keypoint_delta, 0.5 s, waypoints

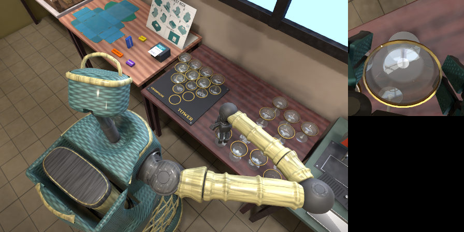R 228 1152 593, -1 100 0, -11 0 99, 91. Base. Camera 1279, -3 85 53, 100 3 0

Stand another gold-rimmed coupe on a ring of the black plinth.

R461460576522500514478500484 B500500500
